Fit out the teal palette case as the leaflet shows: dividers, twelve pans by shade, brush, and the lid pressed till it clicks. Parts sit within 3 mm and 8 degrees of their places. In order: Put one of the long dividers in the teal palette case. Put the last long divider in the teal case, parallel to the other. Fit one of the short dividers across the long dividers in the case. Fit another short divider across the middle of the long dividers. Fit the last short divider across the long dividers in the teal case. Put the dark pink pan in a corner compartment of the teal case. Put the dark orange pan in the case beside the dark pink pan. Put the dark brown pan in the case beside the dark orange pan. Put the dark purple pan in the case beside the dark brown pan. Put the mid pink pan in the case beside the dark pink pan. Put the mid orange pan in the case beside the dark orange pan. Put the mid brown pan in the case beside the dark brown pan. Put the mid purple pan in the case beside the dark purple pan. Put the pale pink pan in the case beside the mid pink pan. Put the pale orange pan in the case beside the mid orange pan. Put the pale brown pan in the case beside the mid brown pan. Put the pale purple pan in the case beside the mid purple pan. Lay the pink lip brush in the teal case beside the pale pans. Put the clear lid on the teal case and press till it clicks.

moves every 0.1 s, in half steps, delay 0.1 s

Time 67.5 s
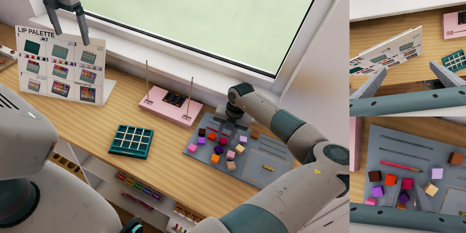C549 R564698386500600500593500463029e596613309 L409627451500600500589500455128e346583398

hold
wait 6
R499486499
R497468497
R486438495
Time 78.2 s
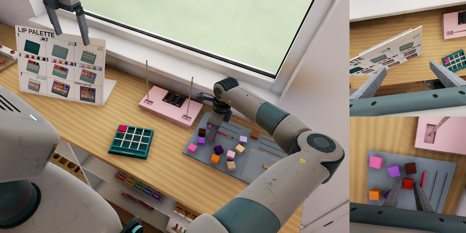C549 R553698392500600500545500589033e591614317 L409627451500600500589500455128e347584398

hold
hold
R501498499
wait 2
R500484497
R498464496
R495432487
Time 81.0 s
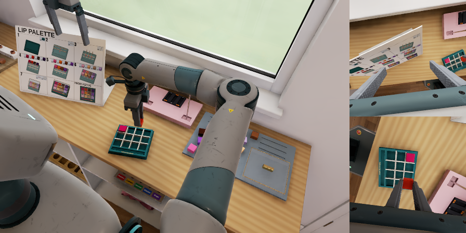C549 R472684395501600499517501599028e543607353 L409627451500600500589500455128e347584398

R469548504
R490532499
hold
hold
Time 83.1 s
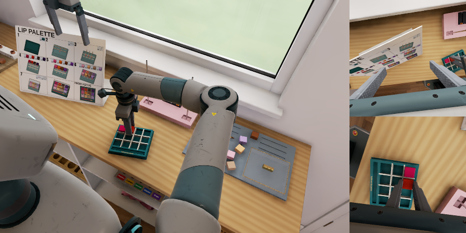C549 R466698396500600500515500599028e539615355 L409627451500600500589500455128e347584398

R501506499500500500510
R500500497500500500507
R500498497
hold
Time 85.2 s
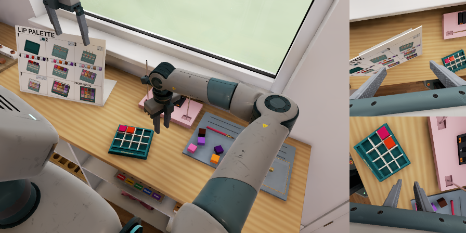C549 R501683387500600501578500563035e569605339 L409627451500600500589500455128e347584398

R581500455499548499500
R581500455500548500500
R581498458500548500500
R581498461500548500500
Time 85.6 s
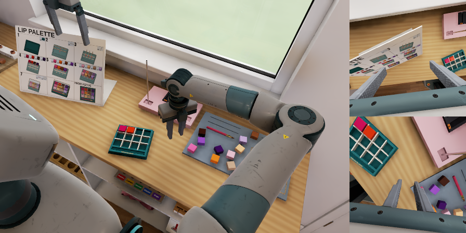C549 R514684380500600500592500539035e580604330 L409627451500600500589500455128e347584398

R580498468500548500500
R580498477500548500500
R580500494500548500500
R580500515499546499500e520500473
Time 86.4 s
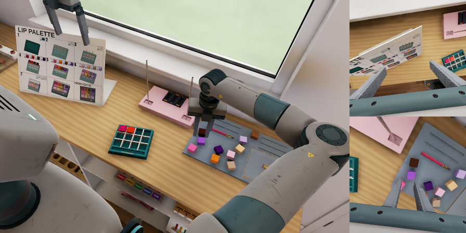C549 R540684388500600499599500486035e589606319 L409627451500600500589500455128e347584398

R522538573501512499500
R511540541
R505528515
R502516504503502500500
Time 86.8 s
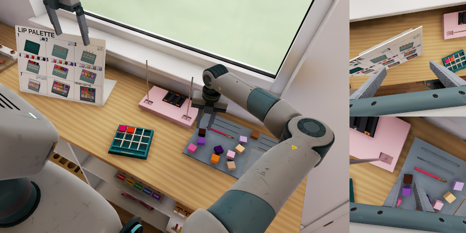C549 R543691397500600499598500481035e585610324 L409627451500600500589500455128e347584398

hold
hold
R500498497
hold
R500502497500498500500
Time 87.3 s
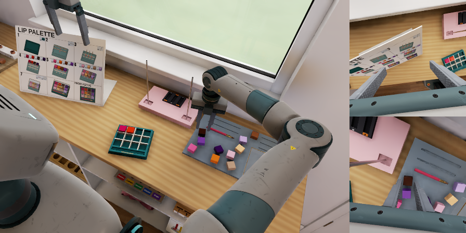C549 R543691398500600500598500480035e585610324 L409627451500600500589500455128e346584398

R501510499
R503522500500496500500
R504530498500496500500
R503532497500496500500
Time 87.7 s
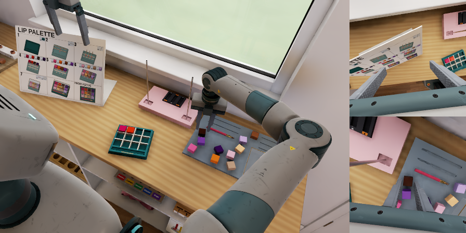C549 R543693398500600500598500481035e585611324 L409627451500600500589500455128e347584398

R500526497
R500516497
hold
hold
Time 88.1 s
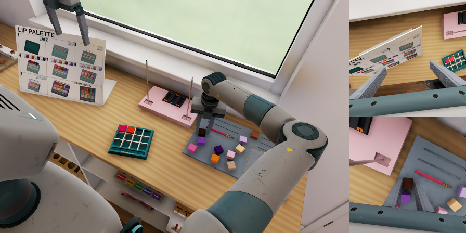C549 R543698398500600500598500482035e584614325 L409627451500600500589500455128e347584398

hold
R501498499500500500465
hold
hold
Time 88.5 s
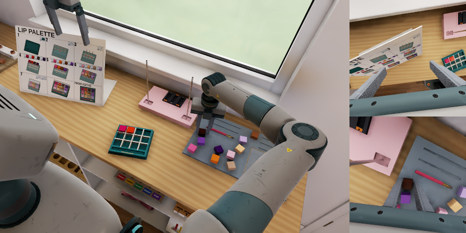C549 R543698398500600500598500482029e584614325 L409627451500600500589500455128e347584398

R500498497
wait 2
R500484497e499488501
R500464497e500476503
R497432489500498500500
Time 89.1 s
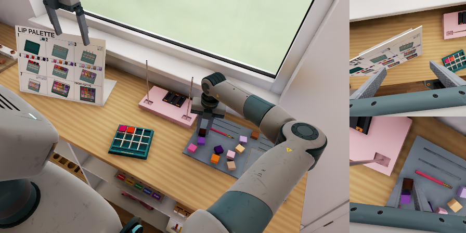C549 R543697398500600500598500483029e585612325 L409627451500600500589500455128e347584398

R491408475500494500500
R482402447500486500500
R469412419500478500500
R455438408500468500500
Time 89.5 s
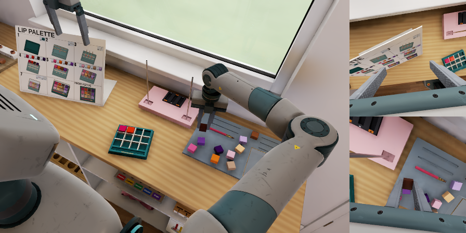C549 R542685394500600500599500486029e586606322 L409627451500600500589500455128e347584398

R444462414499460501500
R435482438497454500500
R431492465497452500500
R428498489497450500500
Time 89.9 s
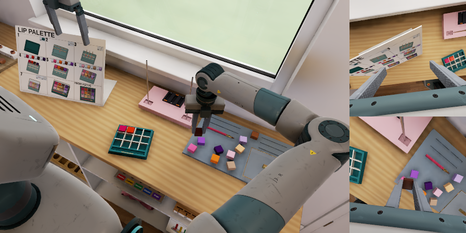C549 R532677380501600501600499510029e589601319 L409627451500600500589500455128e347584398

R426502502499452501500e462498546
R425504512499452501500
R427504519501452501500
R427506525501452501500
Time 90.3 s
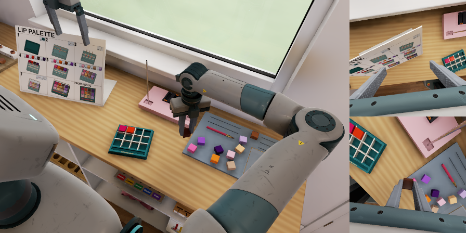C549 R520677381500600500593500537029e582601327 L409627451500600500589500455128e347584398

R429506529501452501500
R427506530500452500500
R426506529500452500500
R426506526501452501500
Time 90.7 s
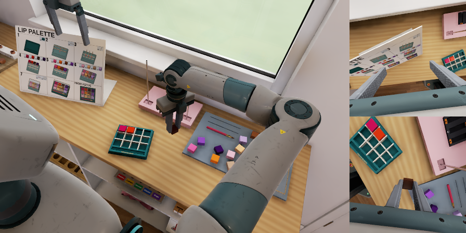C549 R507679386500600499579500561029e573602335 L409627451500600500589500455128e347584398

R427506525501452501500
R428504523501452501500
R428504523501452501500
R427502519501452501500
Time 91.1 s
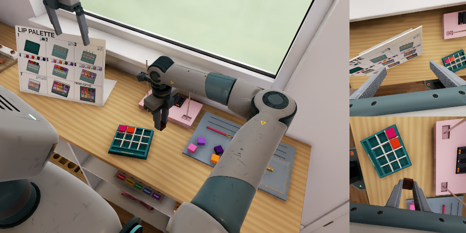C549 R497680390500600500562500579029e566604341 L409627451500600500589500455128e347584398

R427502516500452500500
R430506513500454500500
R432514510500454500500
R439534509501460501500
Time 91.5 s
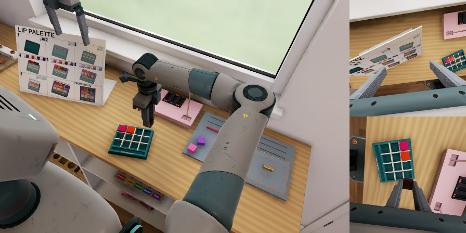C549 R483681394500600499535501594029e553605349 L409627451500600500589500455128e347584398

R448550506501466501500
R466556504503476500500
R482550499
R493532499
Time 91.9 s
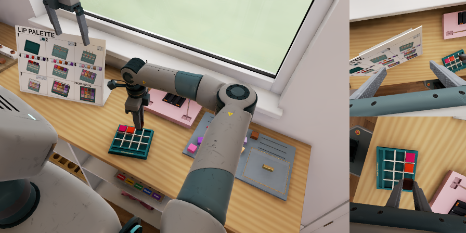C549 R475689395500600500516500599029e547611352 L409627451500600500589500455128e347584398

hold
hold
hold
hold
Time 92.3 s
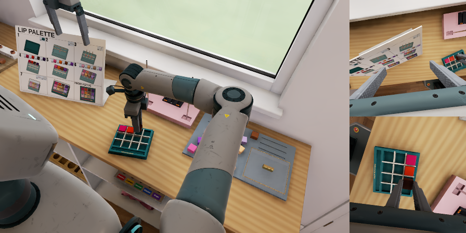C549 R474692395500600500515500599029e547612352 L409627451500600500589500455128e347584398

R500508497
R501516496
R501520496
R501518499
R501516499
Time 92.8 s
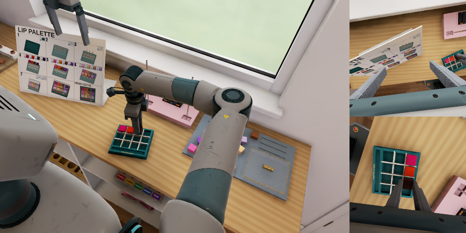C549 R474694395500600500515500599029e547614352 L409627451500600500589500455128e347584398

R500512497
R500508497
hold
hold
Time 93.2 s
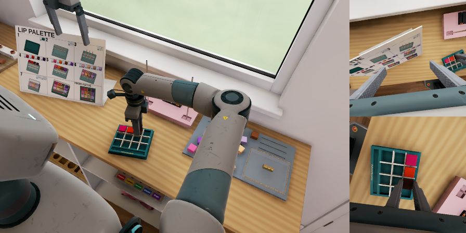C549 R474697395500600500515500599029e547616352 L409627451500600500589500455128e347584398

hold
R500506497
R500512497
hold
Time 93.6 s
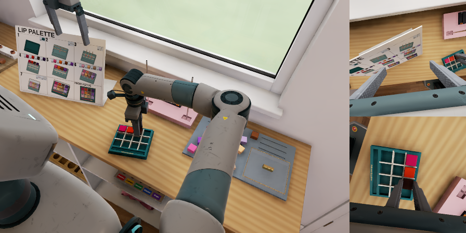C549 R474698395500600500515500599029e546616352 L409627451500600500589500455128e347584398

R501506499500500500510
R501500499500500500506
hold
hold
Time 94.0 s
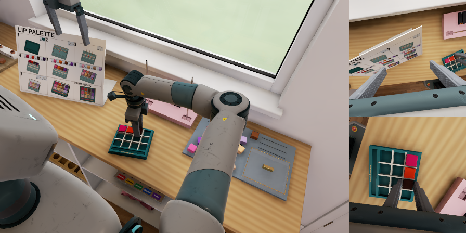C549 R474699395500600500515500599035e546617352 L409627451500600500589500455128e347584398

R501496496
R501482496
R504466496
R521440492500496500500
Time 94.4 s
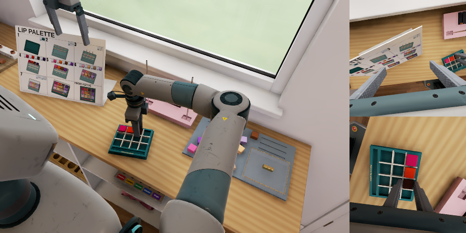C549 R474697395500600500515500599035e547615352 L409627451500600500589500455128e347584398

R543424486500492500503e539448482
R577426477500486500500
R605442467500482500504
R626466460499478501500
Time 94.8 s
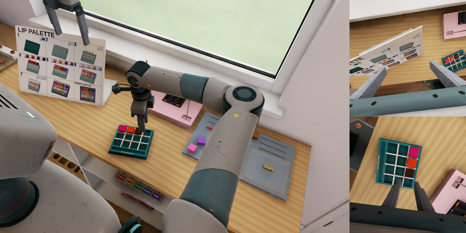C549 R482687393500600501510499599039e552609349 L409627451500600500589500455128e347583398

R636482458499476501500
R639490458499476499500
R638494459499476499500
R639496461499476499500
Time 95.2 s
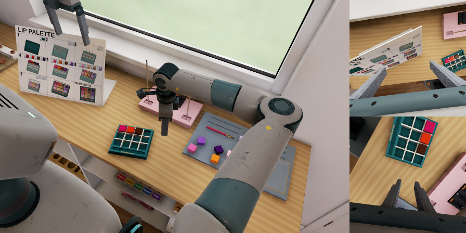C549 R508683386500600500495500600039e575606334 L409627451500600500589500455128e347583398

R639500464500476500503
R642500466500476500500
R642502469500476500500
R641500471499476499500e564496412
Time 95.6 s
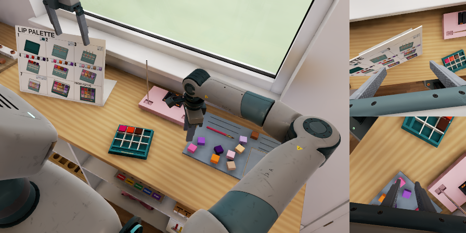C549 R528684381500600500483499598042e586607323 L409627451500600500589500455128e346583398

R638504471499476499500
R627514474499478499500
R611526476500480500500
R577538482
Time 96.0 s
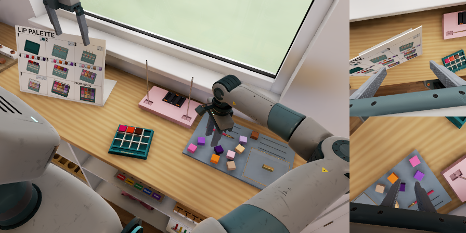C549 R553686377499600500468500595042e598608305 L409627451500600500589500455128e347584398

R545540487501492499500
R518528495
R506514497
hold
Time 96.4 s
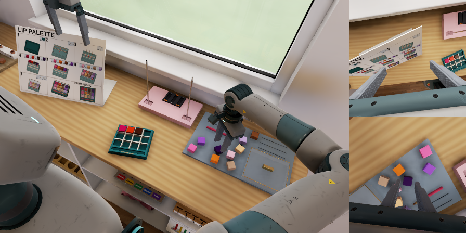C549 R558691376500600500465500594042e600610302 L409627451500600500589500455128e347584398

hold
hold
R500508497500500500494
R501516499
R501528499
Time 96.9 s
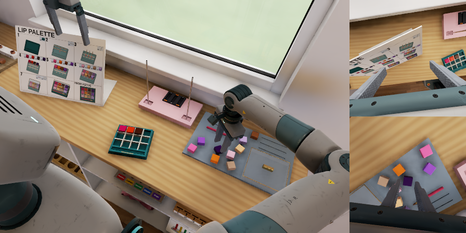C549 R558692376500600500465500594036e600611302 L409627451500600500589500455128e347584398

R501532499500502500500
R500528497
R500522497
hold
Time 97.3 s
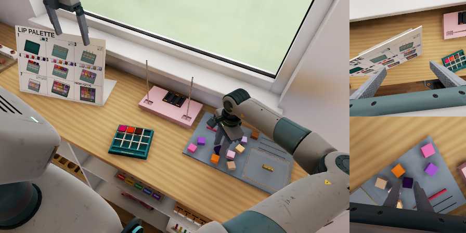C549 R558697376500600500465500594036e600614303 L409627451500600500589500455128e347584398

hold
hold
R500498497500500500465
hold
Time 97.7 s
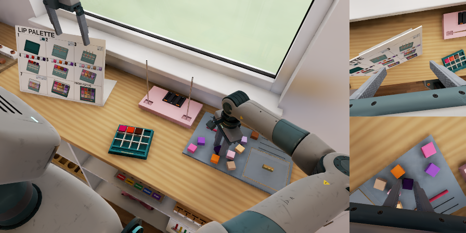C549 R558698376500600500466500594036e600615303 L409627451500600500589500455128e347584398

hold
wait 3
R501484499
R499466499
R489436500500502500500
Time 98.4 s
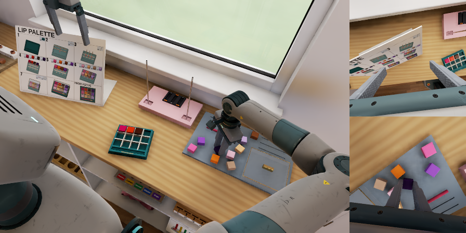C549 R558698376500600500466500594028e600614303 L409627451500600500589500455128e347584398

R472414504500504500500e492450514
R438414510500510500500
R409428518500518500500
R382456523500522500500
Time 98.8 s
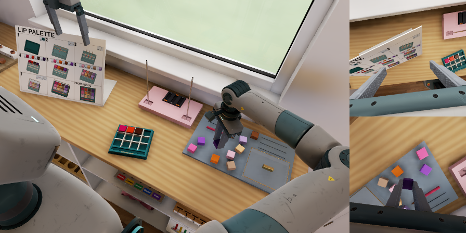C549 R552684377500600500469500595028e597606307 L409627451500600500589500455128e347584398

R369478528500526500500
R364490528500526500500
R362496526500526500500
R362496526500526500500e423496590
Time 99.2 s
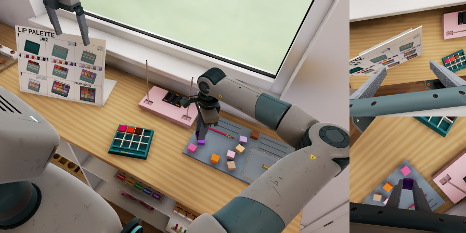C549 R534681381501600500481500598028e590604318 L409627451500600500589500455128e347584398

R364496528501526501500e416496589
R365498532501526501500e410498586
R367500533501526501500e406502582
R369506533501526501500
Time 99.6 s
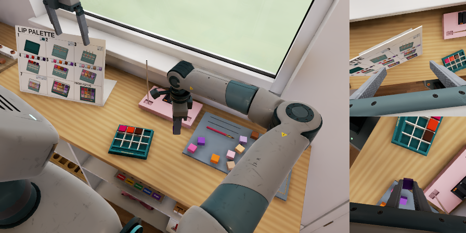C549 R508680387501600500498500600028e572603336 L409627451500600500589500455128e347584398

R376516532501524501500
R395534527501520501500
R416550522501516501500
R447556513501510501500
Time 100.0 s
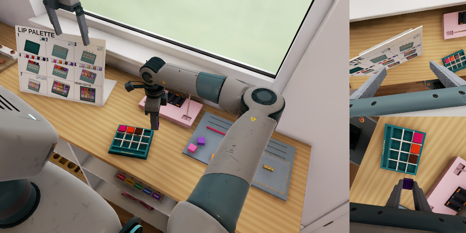C549 R490683392501600499511501599028e560605345 L409627451500600500589500455128e347584398

R473550505501506501500
R492532500
hold
hold
